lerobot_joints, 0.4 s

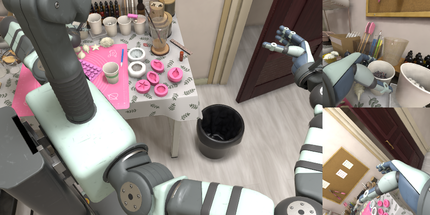R joints 141 56 38 97 -22 -32 36, 535 -140 1241, -19 98 5, 97 19 -16, 81, tips 13 -10 103, 18 89 104, 3 90 105, -11 90 102. L joints 98 97 36 85 -7 50 7, 355 741 817, 75 39 -54, 40 -91 -10, 80, tips 13 7 104, 18 -86 105, 3 -86 105, -10 -87 102. Torso joints 690. Camera -24 -378 1701, 36 44 -82, 78 -63 0
{"right_j1.pos": 140.6, "right_j2.pos": 55.9, "right_j3.pos": 37.8, "right_j4.pos": 96.6, "right_j5.pos": -22.2, "right_j6.pos": -31.9, "right_j7.pos": 36.2, "right_grip.pos": 100, "right_thumb_x.pos": 12.5, "right_thumb_y.pos": -10.3, "right_thumb_z.pos": 103.3, "right_index_x.pos": 17.8, "right_index_y.pos": 89.0, "right_index_z.pos": 104.3, "right_middle_x.pos": 3.3, "right_middle_y.pos": 89.6, "right_middle_z.pos": 105.3, "right_ring_x.pos": -10.6, "right_ring_y.pos": 89.9, "right_ring_z.pos": 102.2, "left_j1.pos": 98.3, "left_j2.pos": 97.2, "left_j3.pos": 35.9, "left_j4.pos": 85.4, "left_j5.pos": -7.4, "left_j6.pos": 49.9, "left_j7.pos": 6.6, "left_grip.pos": 100, "left_thumb_x.pos": 12.8, "left_thumb_y.pos": 6.8, "left_thumb_z.pos": 104.1, "left_index_x.pos": 17.8, "left_index_y.pos": -86.0, "left_index_z.pos": 105.3, "left_middle_x.pos": 3.4, "left_middle_y.pos": -86.3, "left_middle_z.pos": 105.3, "left_ring_x.pos": -10.5, "left_ring_y.pos": -86.5, "left_ring_z.pos": 102.2, "t1.pos": 689.7}

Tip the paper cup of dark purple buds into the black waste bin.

{"right_j1.pos": 140.5, "right_j2.pos": 55.8, "right_j3.pos": 37.8, "right_j4.pos": 96.6, "right_j5.pos": -22.2, "right_j6.pos": -31.9, "right_j7.pos": 36.2, "right_grip.pos": 100, "right_thumb_x.pos": 12.5, "right_thumb_y.pos": -10.3, "right_thumb_z.pos": 103.3, "right_index_x.pos": 17.8, "right_index_y.pos": 89.0, "right_index_z.pos": 104.3, "right_middle_x.pos": 3.3, "right_middle_y.pos": 89.6, "right_middle_z.pos": 105.3, "right_ring_x.pos": -10.6, "right_ring_y.pos": 89.9, "right_ring_z.pos": 102.2, "left_j1.pos": 98.4, "left_j2.pos": 97.2, "left_j3.pos": 35.9, "left_j4.pos": 85.5, "left_j5.pos": -7.4, "left_j6.pos": 50.0, "left_j7.pos": 6.6, "left_grip.pos": 85, "left_thumb_x.pos": 12.7, "left_thumb_y.pos": 0.1, "left_thumb_z.pos": 104.0, "left_index_x.pos": 17.7, "left_index_y.pos": -81.1, "left_index_z.pos": 105.5, "left_middle_x.pos": 3.4, "left_middle_y.pos": -81.3, "left_middle_z.pos": 105.3, "left_ring_x.pos": -10.5, "left_ring_y.pos": -81.5, "left_ring_z.pos": 102.2, "t1.pos": 689.7}
